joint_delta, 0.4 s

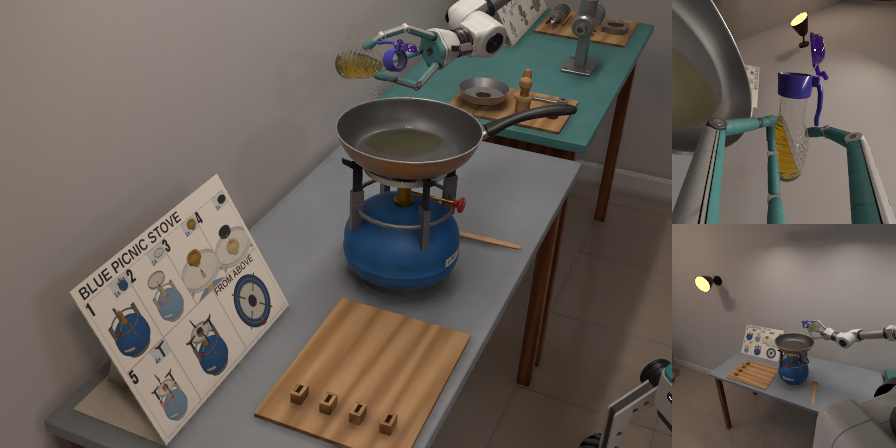R joints 96 59 -122 75 -92 -24 -122, 828 -329 412, 95 31 -2, 24 -69 69, 37, tips 0 -16 196, 8 39 198, -7 -17 190. Torso joints 426. Base. Camera 1377 1233 1089, -25 -81 -53, -96 28 1

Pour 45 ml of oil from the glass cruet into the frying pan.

R497505513505503497379485t498526490i471449482m524508493 B500500500
